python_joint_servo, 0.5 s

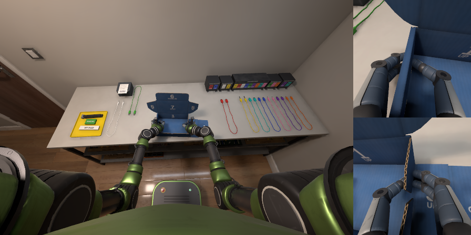R joints -5 -2 82 62 -51 43, 589 -90 826, 73 13 -67, 12 -99 -6, 1, tips 0 -11 145, 12 9 147, -12 6 144. L joints -4 -4 82 61 -37 37, 608 145 832, 83 8 -56, 6 -100 -5, 3, tips 0 6 142, 12 -14 147, -12 -14 146. Torso joints 704. Base. Head 0 58. Camera 101 0 1696, 53 0 -85, 0 -100 0
right.servo_j([-0.092, -0.036, 1.428, 1.080, -0.892, 0.743])
right.gripper.move(0.001)
right.move_thumb(0.000, -0.011, 0.145)
right.move_index(0.012, 0.009, 0.147)
right.move_middle(-0.012, 0.006, 0.144)
left.servo_j([-0.069, -0.069, 1.424, 1.067, -0.654, 0.646])
left.gripper.move(0.003)
left.move_thumb(0.000, 0.006, 0.142)
left.move_index(0.012, -0.014, 0.147)
left.move_middle(-0.012, -0.014, 0.146)
torso.move(0.704)
base.move(0.000, 0.000, 0.000)
head.move(0.000, 1.012)

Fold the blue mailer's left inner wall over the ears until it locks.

right.servo_j([-0.092, -0.033, 1.422, 1.083, -0.890, 0.739])
right.gripper.move(0.016)
right.move_thumb(0.000, -0.016, 0.145)
right.move_index(0.012, 0.017, 0.147)
right.move_middle(-0.012, 0.016, 0.146)
left.servo_j([-0.056, -0.072, 1.413, 1.147, -0.670, 0.548])
left.gripper.move(0.000)
left.move_thumb(0.000, -0.007, 0.134)
left.move_index(0.012, 0.005, 0.138)
left.move_middle(-0.012, 0.005, 0.138)
head.move(0.003, 1.011)
